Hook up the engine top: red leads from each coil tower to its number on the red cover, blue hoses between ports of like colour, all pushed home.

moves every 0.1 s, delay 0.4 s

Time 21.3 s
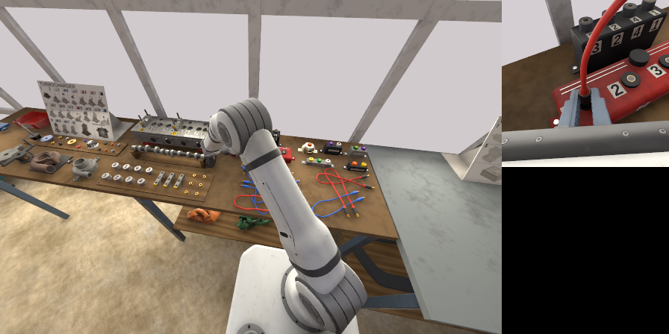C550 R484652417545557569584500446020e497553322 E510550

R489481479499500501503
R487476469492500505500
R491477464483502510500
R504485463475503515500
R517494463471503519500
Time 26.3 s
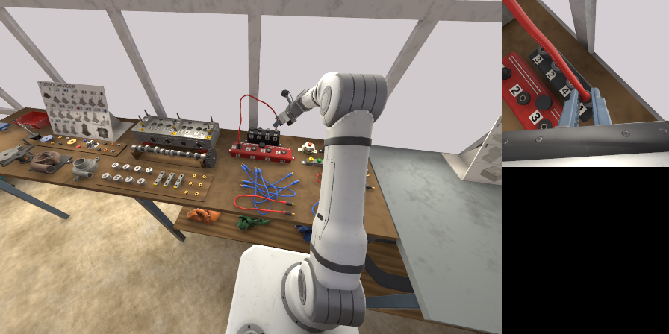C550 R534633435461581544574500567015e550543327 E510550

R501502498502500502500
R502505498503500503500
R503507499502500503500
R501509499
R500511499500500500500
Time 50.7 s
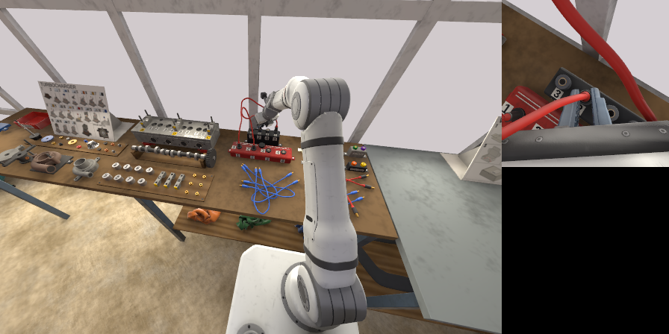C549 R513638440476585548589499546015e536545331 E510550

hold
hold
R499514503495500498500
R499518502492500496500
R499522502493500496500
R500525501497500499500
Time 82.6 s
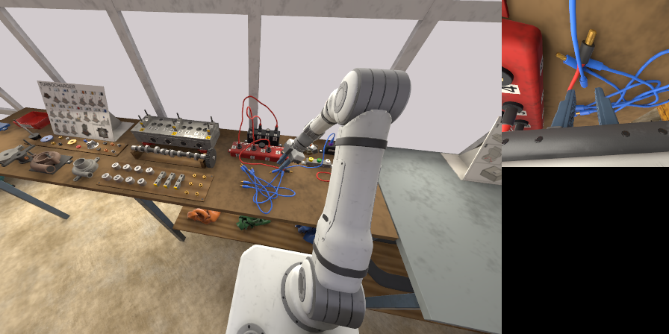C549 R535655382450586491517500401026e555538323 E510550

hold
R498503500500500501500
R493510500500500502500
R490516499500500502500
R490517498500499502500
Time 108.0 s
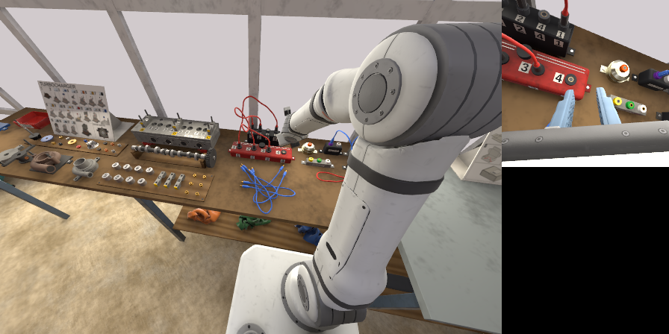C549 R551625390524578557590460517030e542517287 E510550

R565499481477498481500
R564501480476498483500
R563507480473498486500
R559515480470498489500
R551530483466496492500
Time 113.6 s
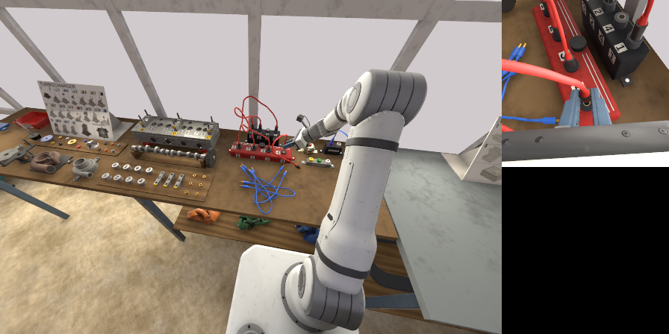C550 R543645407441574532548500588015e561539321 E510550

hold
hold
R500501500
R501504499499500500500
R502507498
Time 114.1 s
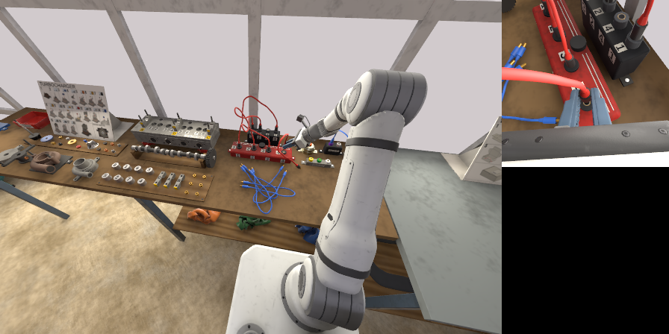C550 R544645407441574532548500588015e561539322 E510550

R502508499499500500500
R501509499
R500510499
R500513498499500499500
R499518497497500498500
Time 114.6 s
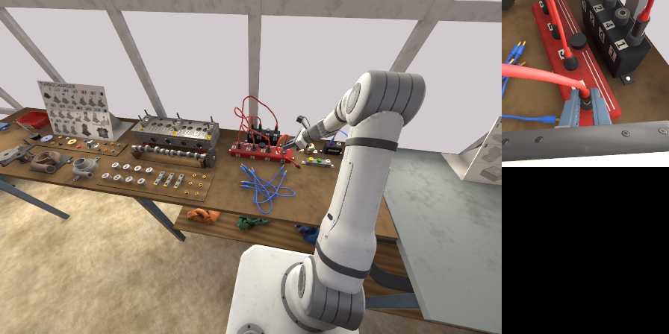C549 R544648406441575531548501588015e561540323 E510550

R499520497496500497500
R499518496
R498521496
R498522497
R498518497
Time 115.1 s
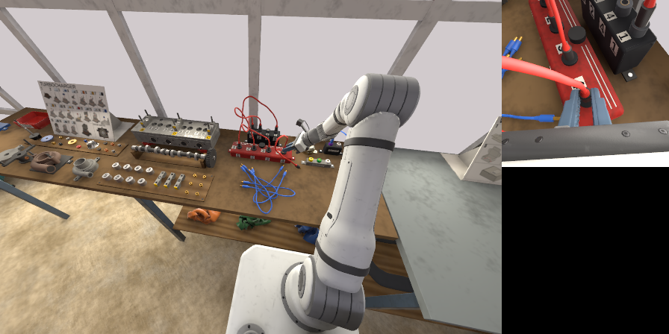C549 R544651407441575531548501588015e562542325 E510550

R499508498497499498500
R500499500498499499500
R500497500
hold
hold
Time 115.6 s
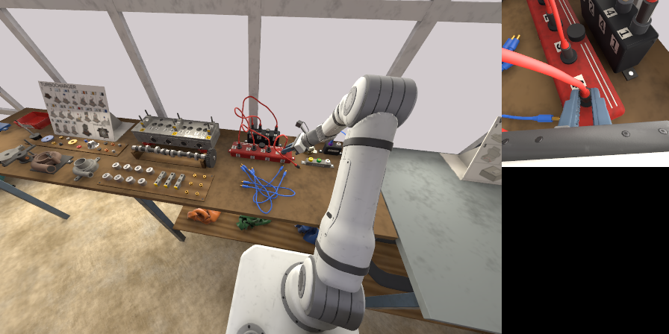C549 R544652407442575532548501588015e562542326 E510550

hold
hold
R500497500501500501512
hold
hold
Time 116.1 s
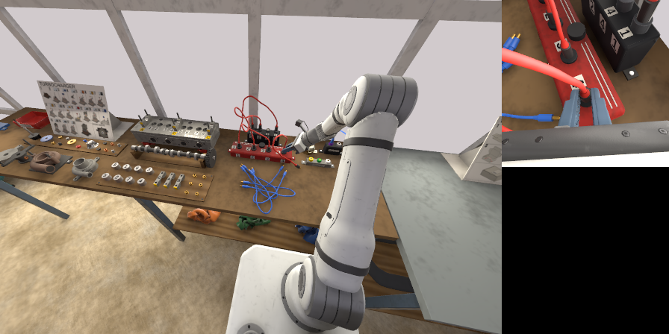C550 R544652406442576530548502588015e561542324 E510550

hold
R501499498
R508489494499499498500
R515479489497497494503
R516480482492491483500
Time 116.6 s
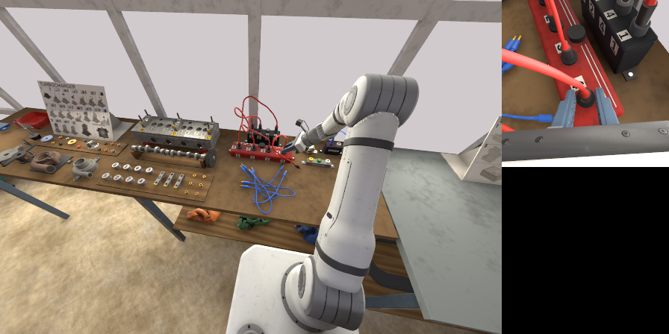C550 R544651407442575531548501588027e562542324 E510550

R515489476488486472500
R512497473487484466500
R512502471489483464500
R511509474491483463500
R511515480493484464500
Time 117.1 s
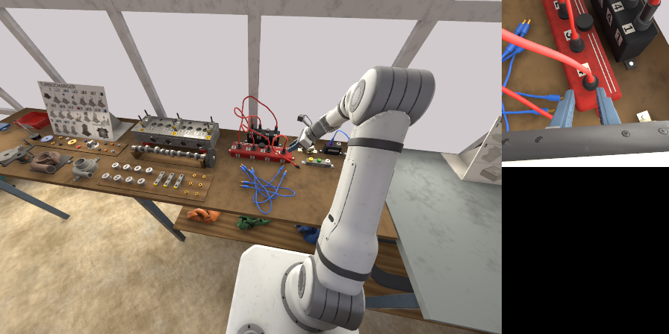C549 R550644399458589516537501593030e558535318 E510550

R509518488496487472500
R507518495498491481500
R504511498499495490500
R501504499
R500500499
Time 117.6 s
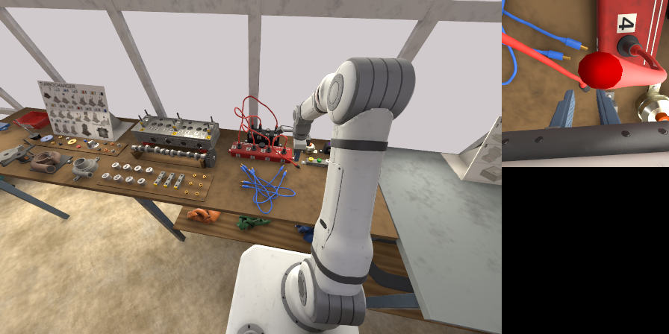C550 R556649387516599498510500600030e545533316 E510550

hold
R500502500500500500494
R502511500500495502500
R504521499500491505500
R505526500501491505500
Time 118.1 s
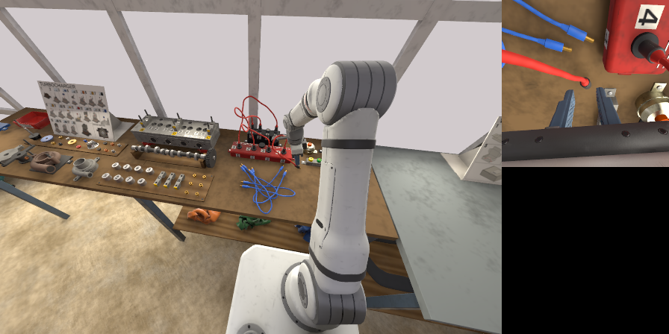C550 R557652387525597498506501600030e543534318 E510550

R504523500501494503500
R502514500
R501506500500499500476
R500501500500500500500
hold
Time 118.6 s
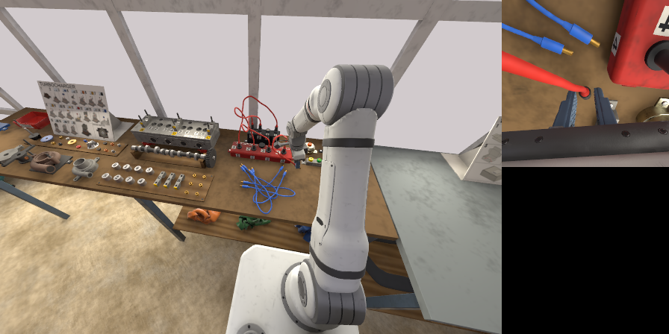C550 R559662387519598501494500600024e545537322 E510550

hold
R500497500500501500500
R500485500500505501500
R499471500500511503500
R498465500500520506500
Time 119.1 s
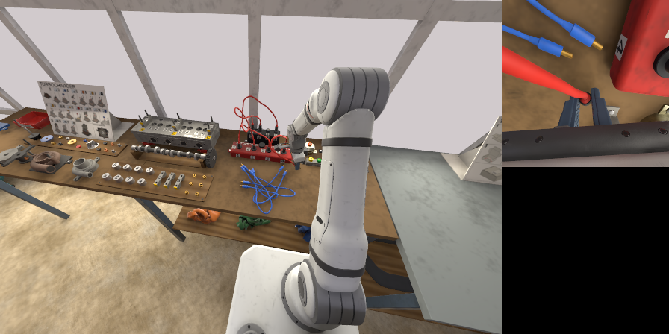C550 R559663387519598501493500600015e546538323 E510550

R496464501501529508500
R495464503502533509500
R494462504504533510500
R494462507506533510500
R494465512507533510500
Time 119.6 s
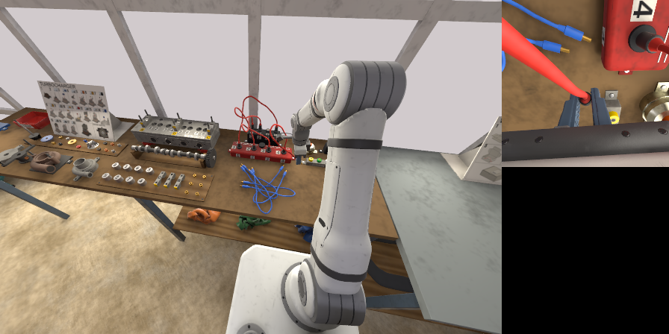C550 R558650387511599498522500597015e547533316 E510550

R496479525509532510500
R500493539511531510500
R502500548513531509500
R501500550516531508500
R491498546519530506500
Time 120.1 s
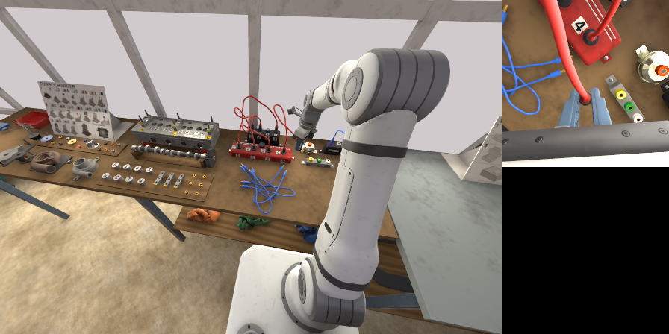C549 R555631396492599511579500562015e550528309 E510550

R480498541520527504500
R473499529517521502500
R473499517514516501500
R474498511512514500500
R467497514510510500500
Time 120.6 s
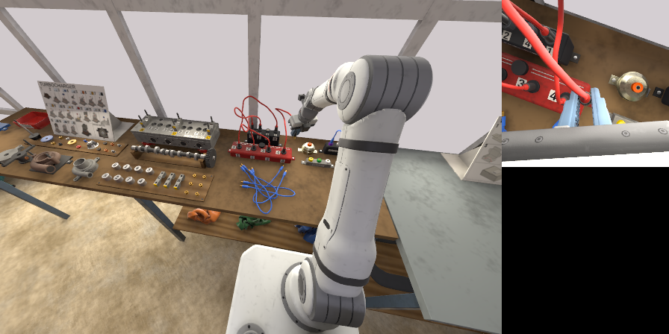C549 R552631418493591542599500516015e549531314 E510550

R454498521506505500500
R453501528
R464503533
R473499536
R488504518
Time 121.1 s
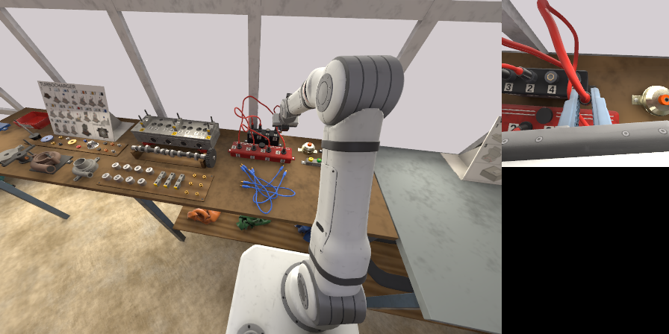C549 R535631427504582558600499495015e538532316 E510550

R498500506
hold
hold
hold
R500500499
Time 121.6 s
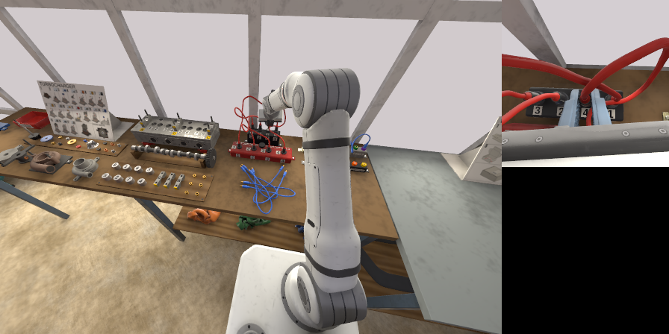C549 R524632438503581559600500495015e534539323 E510550

hold
hold
R501499500
hold
hold
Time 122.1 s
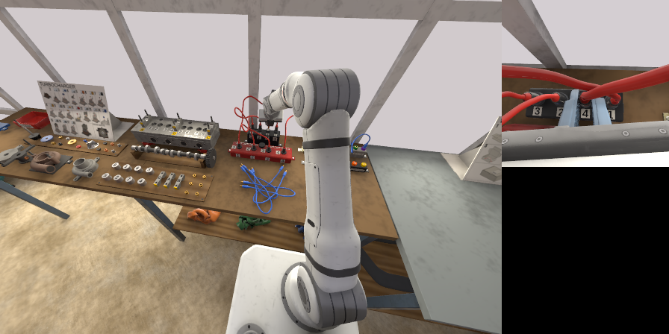C550 R524632438503581559600500494015e534539323 E510550

hold
R499504500
R498508500501500499500
R498510501
R499510500
R500510499
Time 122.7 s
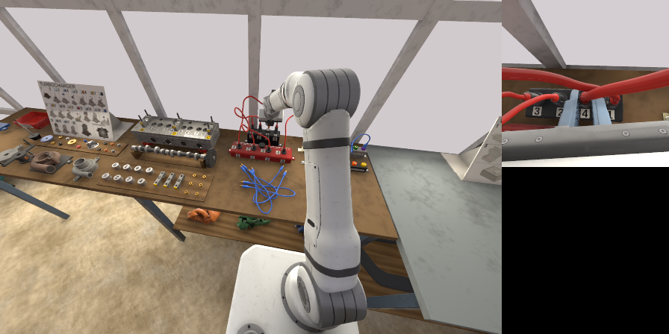C549 R524633438503581559600500494015e534539323 E510550

R500514497499500500500
R500520497495500500500
R500527497492500500500
R501531496490500500500
R501534496491500500500
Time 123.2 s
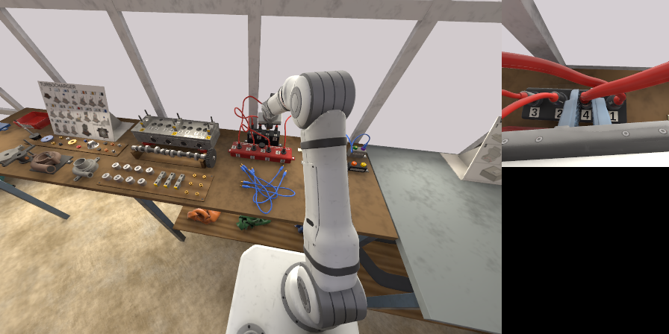C549 R524636439504579561600499495015e533540325 E510550

R501534495495501499500
R501534495500501499500
R499501504498499500500
R500489504496499501500
hold
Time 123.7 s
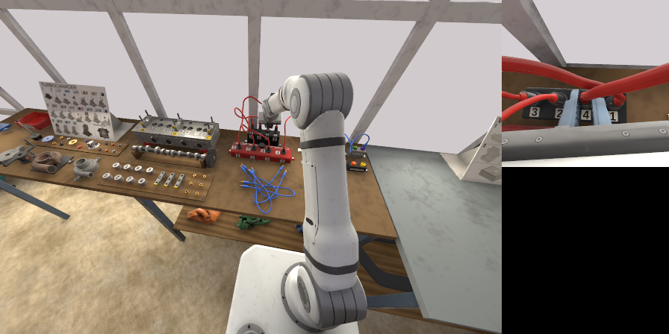C549 R524637440503580560600500494015e533541327 E510550

hold
hold
hold
R500495502501501500500
R500501501499501500500
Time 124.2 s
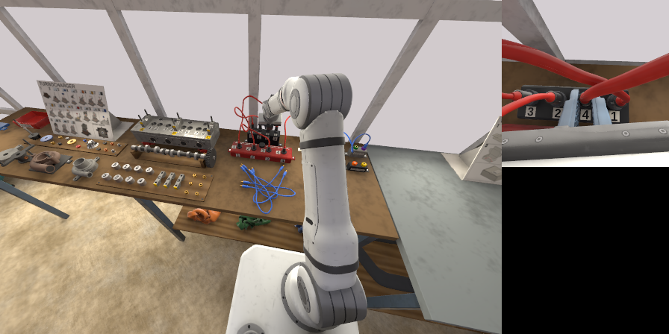C550 R524639438503583556600500495015e534542326 E510550

R500508500498500500500
R500513500498500499500
R501514499503500499500
R501514499507500499500
R501514500501500500500
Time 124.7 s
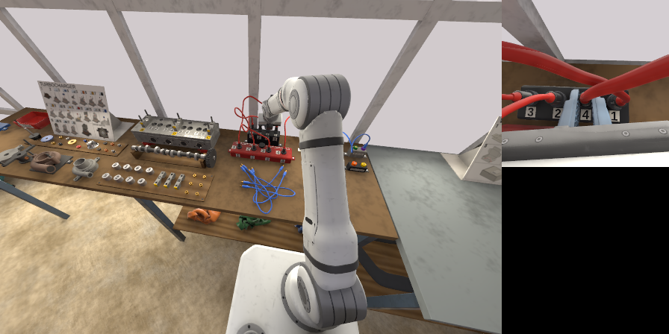C549 R524640439503583555600500494015e533543328 E510550

R500512501494500500500
R500500502497500500500
R499489503503500500500
R499486503
R499486503504500500500
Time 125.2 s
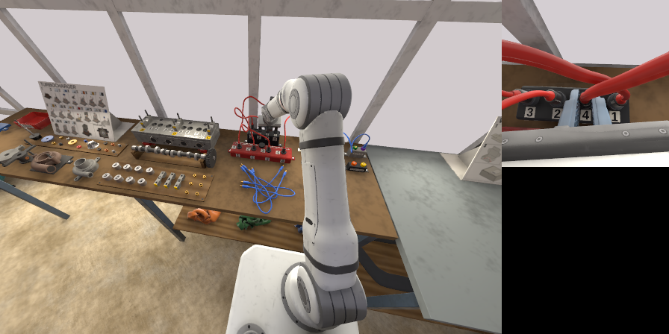C549 R524640439504581558600499495015e533542327 E510550

hold
hold
hold
R499486503504500501512
hold
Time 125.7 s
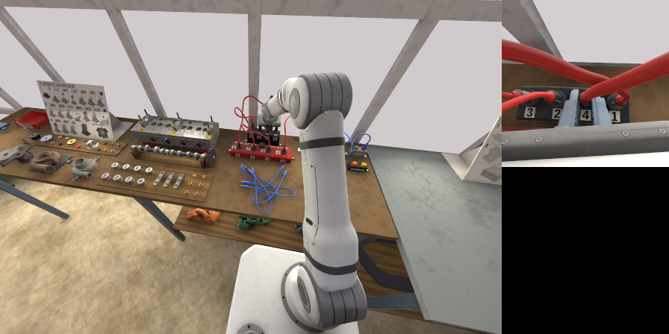C550 R524639438504581559600499494015e533541325 E510550

hold
hold
R501499500
R500486491
R499470480
R498458471
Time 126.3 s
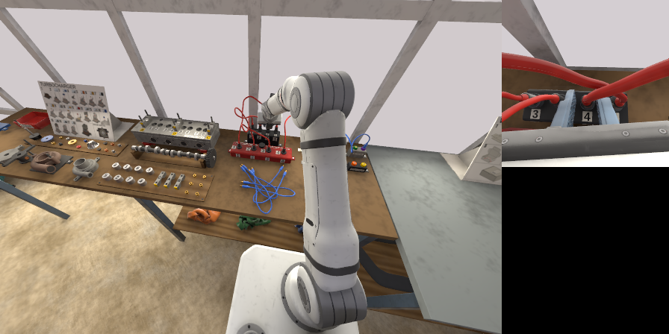C550 R524636439504579561600500494027e533540325 E510550

R498454467500500500503
R498454462
R499459458497500500500
R499476455486501500500
R499493454473503501500
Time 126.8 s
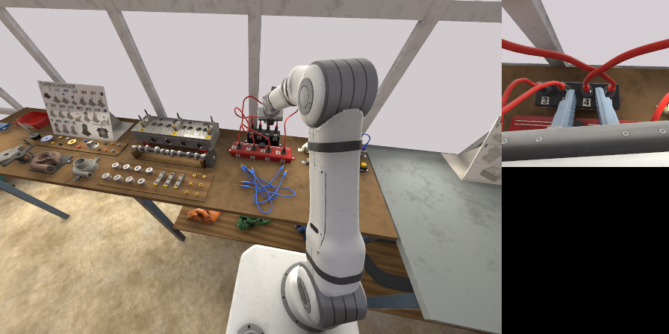C550 R523620428503578562600500494027e534529311 E510550

R495502453465506504500
R493503451462510506500
R490501450463515507500
R487502453465520508500
R485510458468524510500
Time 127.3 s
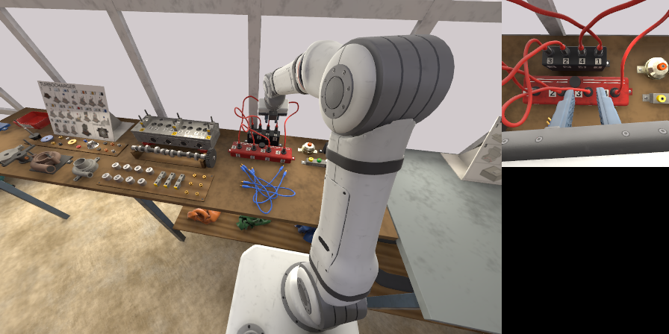C550 R522609404504594534599500490030e536522298 E510550

R485519464472528511500
R486525473478531513500
R488529481482534513500
R490530487486536513500
R490529490490537512500
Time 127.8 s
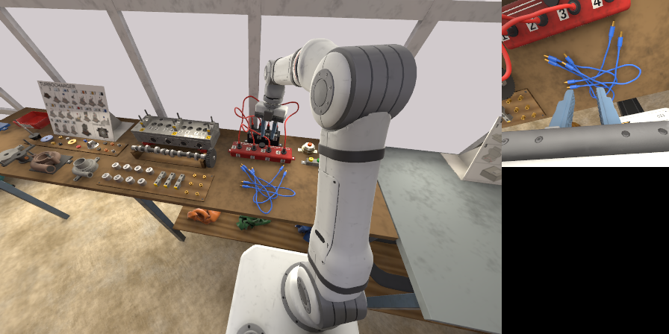C550 R515615379483595474585500447030e536527307 E510550

R490527492494538511500
R492525494496539510500
R493524496498539508500
R494523497500539506500
R495522498501539505500
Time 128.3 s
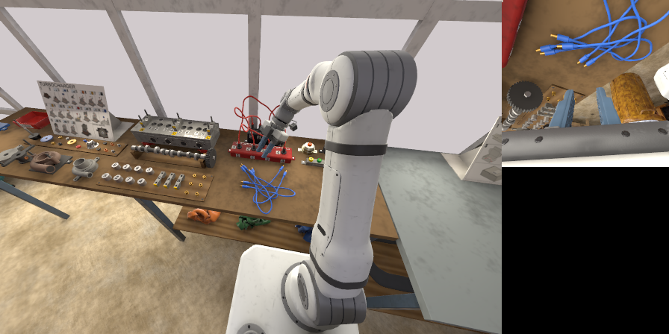C549 R509631373445581481532500405030e542528309 E510550

R497522500501539504500
R498520502501536503500
R499517503501533501500
R499516503501528500500
R498517504501522500500
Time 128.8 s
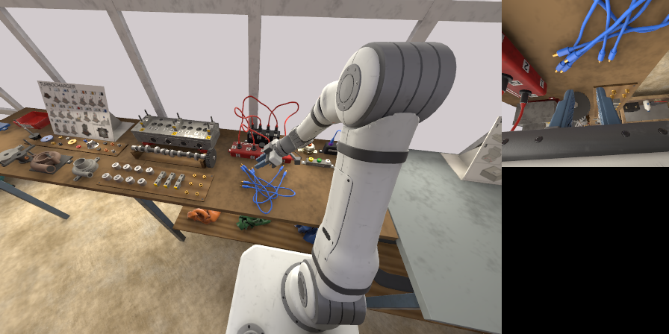C549 R507642372437575522467500405030e543524303 E510550

R498515505500515500500
R499508503
hold
hold
hold
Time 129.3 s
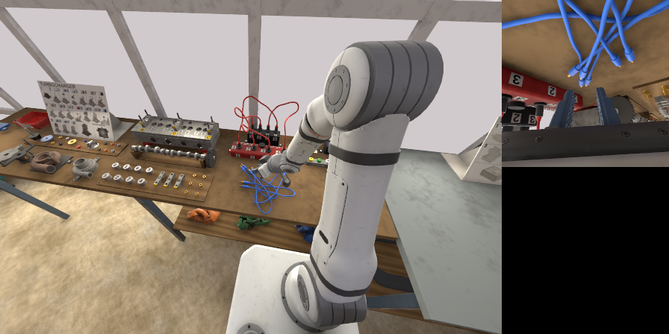C550 R506652373454574548428500431030e538525303 E510550

hold
hold
R499499501
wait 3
R500500500500500500485
hold
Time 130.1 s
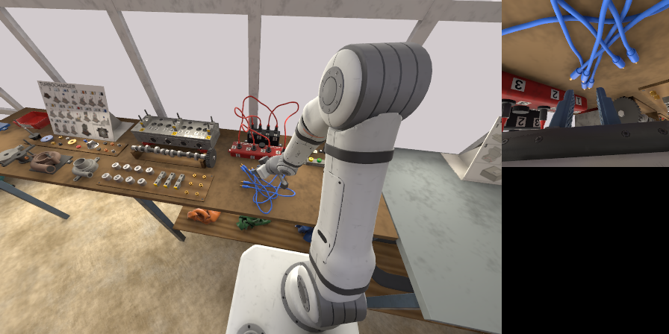C549 R506652373453574548428500431030e538525304 E510550

hold
hold
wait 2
R498503501
R493511505500501500500
R490517509
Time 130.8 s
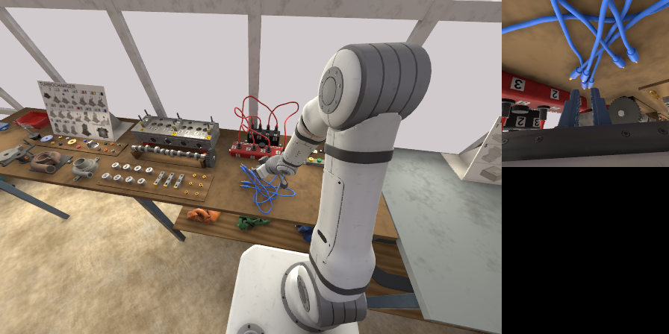C549 R506652373453574548428500431015e538525304 E510550

R490519509499501499500
R493516507
R495512505
R497508503
R498504501
R499501500500500500485
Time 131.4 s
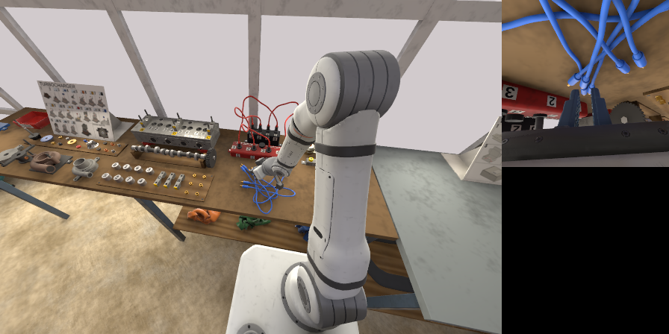C550 R502659377455575548427500432015e534530312 E510550

hold
hold
R500500500
R500492499
R501476498
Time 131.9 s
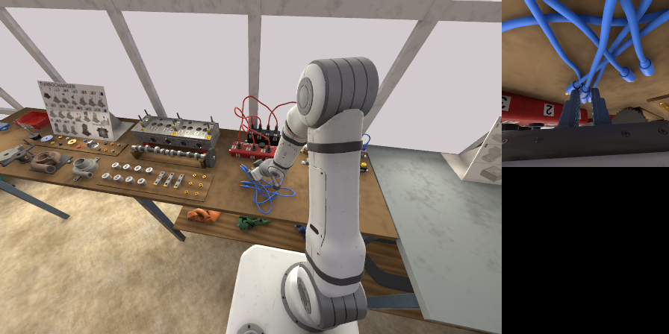C549 R501662378455575548427500432012e533532315 E510550

R503459493
R506448486
R508443482
R509443480
R510444480
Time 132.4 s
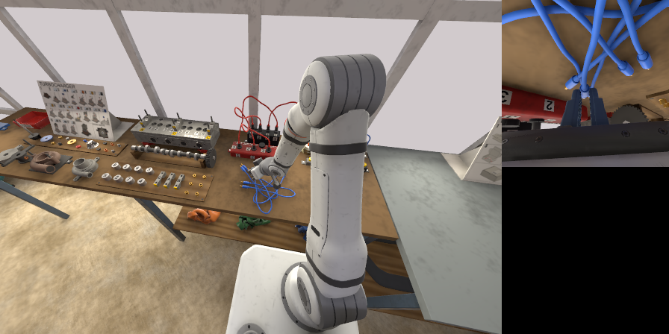C550 R501655377455575548427500432011e535526305 E510550

R511443482
R512443484
R512442486
R514442488499500500500
R515442490
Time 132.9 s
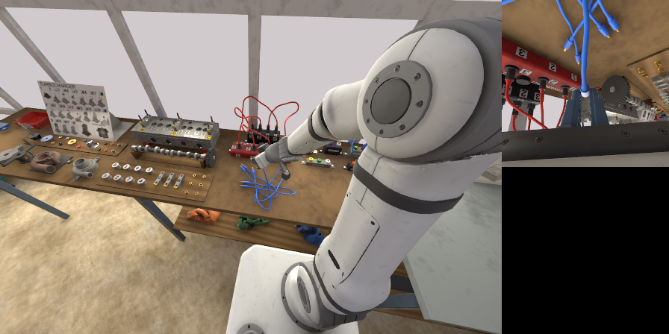C549 R506625368455575549427500432011e541514271 E510550

R515442493
R515442494
R515442493
R516441493
R515441493
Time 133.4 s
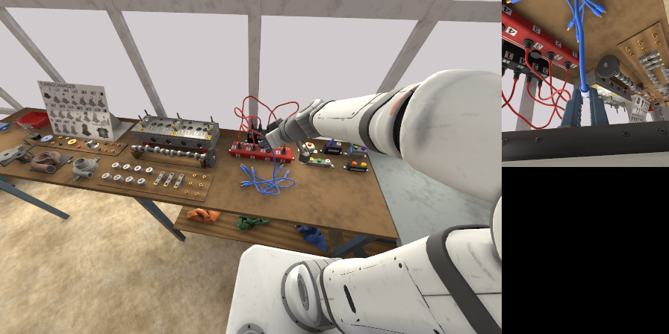C549 R513593361455574549427500432011e544514245 E510550

R515441494
R515442494
R516442494
R516447495
R518459497
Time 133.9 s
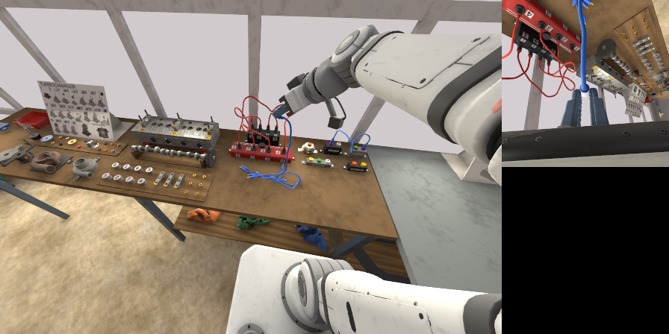C549 R521561357455574549427500432011e541515235 E510550

R515474500
R508489501
hold
hold
hold
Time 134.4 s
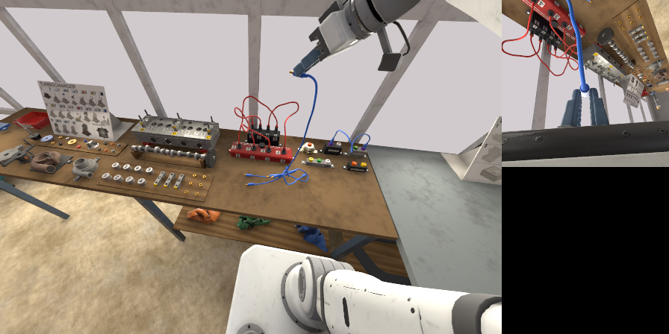C549 R531533354455575549427500432011e539515238 E510550

hold
hold
hold
hold
hold
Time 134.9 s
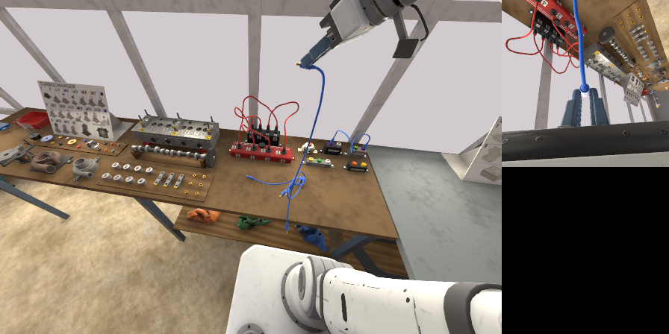C549 R531533355454574549427500432011e539515238 E510550

R501490500502497496500
R503480500504494491500
R506480499507489484500
R509484499510485478500
R511485499511483475500
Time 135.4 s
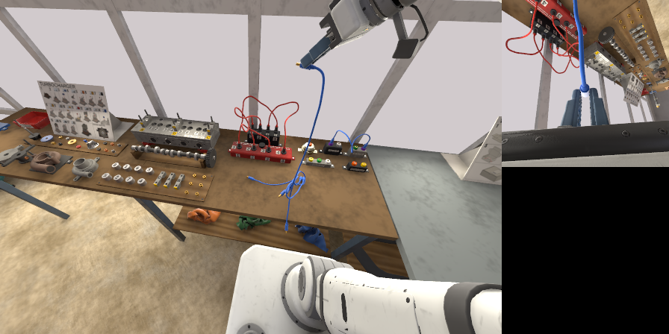C549 R532531355455575549428502431011e539515239 E510550

R512485499510483474500
R514487500509484474500
R517489499508484474500
R519491498506484473500
R521492497504484472500
